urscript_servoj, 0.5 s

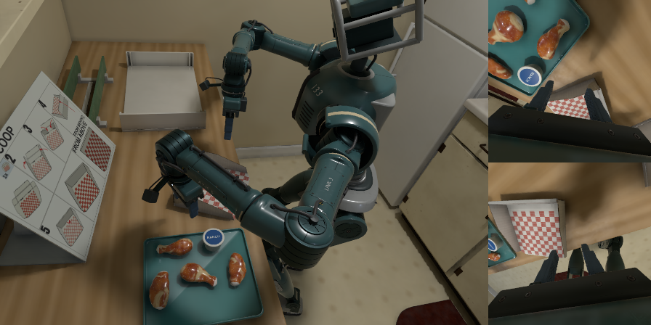R joints 95 10 -84 103 -83 82 -97, 350 85 119, -2 23 -97, 19 -95 -23, 45. L joints 109 78 -103 107 104 -93 79, 391 372 97, -5 -15 -99, 77 -64 5, 60. Torso joints 342. Base. Camera 225 865 737, 6 -73 -68, -98 -18 12
servoj([1.6665, 0.1705, -1.4607, 1.8049, -1.4440, 1.4383, -1.6877]) # right
rq_move(150) # right
servoj([1.9059, 1.3626, -1.8061, 1.8682, 1.8176, -1.6165, 1.3871]) # left
rq_move(115) # left
set_torso([0.342])
set_base([0.000, 0.000, 0.0000])

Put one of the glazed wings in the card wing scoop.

servoj([1.7697, 0.1388, -1.4557, 1.9986, -1.3250, 1.6180, -1.6034]) # right
rq_move(0) # right
servoj([1.8944, 1.5501, -1.7817, 1.9714, 1.6113, -1.6788, 0.8512]) # left
set_base([0.000, 0.000, 0.0001])
